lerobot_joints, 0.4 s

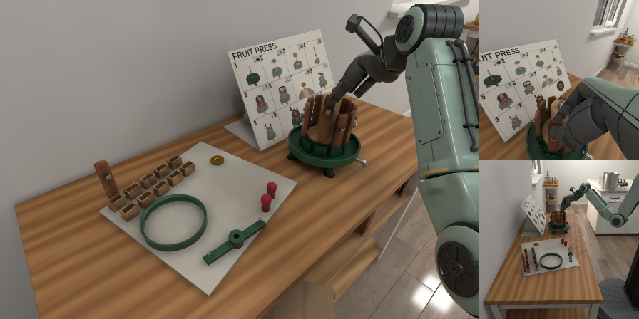R joints 42 11 117 5 -82 39, 548 -337 227, 46 19 -87, 36 -93 -1, 0, tips 19 44 148, 22 69 150, 8 54 75, -14 51 68. Torso joints 696. Base. Camera 231 245 518, 60 -51 -61, -66 -75 -1
{"j1.pos": 41.8, "j2.pos": 10.6, "j3.pos": 117.2, "j4.pos": 4.8, "j5.pos": -82.2, "j6.pos": 38.8, "grip.pos": 0, "thumb_x.pos": 19.5, "thumb_y.pos": 44.2, "thumb_z.pos": 147.9, "index_x.pos": 21.9, "index_y.pos": 68.6, "index_z.pos": 149.5, "middle_x.pos": 8.2, "middle_y.pos": 54.3, "middle_z.pos": 75.4, "ring_x.pos": -13.5, "ring_y.pos": 50.6, "ring_z.pos": 67.7, "t1.pos": 696.1, "forward.pos": 0.0, "left.pos": 0.0, "turn_left.pos": 0.0}

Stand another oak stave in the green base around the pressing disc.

{"j1.pos": 40.9, "j2.pos": 8.7, "j3.pos": 116.3, "j4.pos": 2.4, "j5.pos": -78.7, "j6.pos": 41.7, "grip.pos": 0, "thumb_x.pos": 21.6, "thumb_y.pos": 61.2, "thumb_z.pos": 141.8, "index_x.pos": 24.5, "index_y.pos": 52.5, "index_z.pos": 143.3, "middle_x.pos": 8.1, "middle_y.pos": 53.8, "middle_z.pos": 76.0, "ring_x.pos": -13.5, "ring_y.pos": 50.4, "ring_z.pos": 68.1, "t1.pos": 696.1, "forward.pos": -0.1, "left.pos": 0.0, "turn_left.pos": 0.0}
